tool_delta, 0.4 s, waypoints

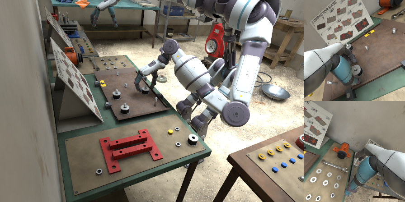R -271 350 1341, 0 100 0, -95 0 -31, 119, tips 21 -14 152, 30 130 154, 6 130 155. L 33 558 938, 0 100 0, 90 0 44, 56, tips 22 -20 153, 34 -96 155, 9 -96 154. Base. Camera 608, 7 57 82, 99 -12 0

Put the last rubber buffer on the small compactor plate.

R500500500t500500500i500500500m500500500 L369427478500501499500t500500500i500500500m500500500
